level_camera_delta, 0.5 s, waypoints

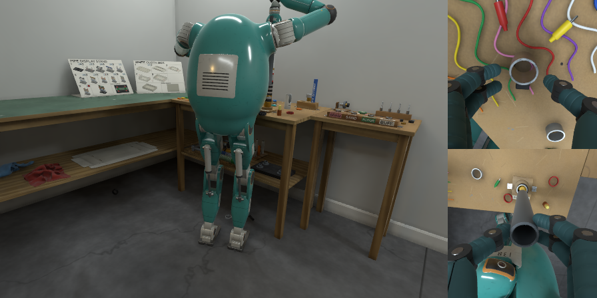R 274 -103 1624, 1 100 0, 86 -1 -51, 23, tips 0 -20 145, 12 20 146, -12 21 146. L 3 224 1893, -1 100 1, 91 0 41, 50, tips 0 34 146, 12 -33 147, -12 -33 147. Base. Camera 1074, 1 32 95, 100 -3 0

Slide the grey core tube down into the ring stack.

R500501500500500500485t500519492i500485495m500483494 L500500500500500500501t500500500i500500500m500500500
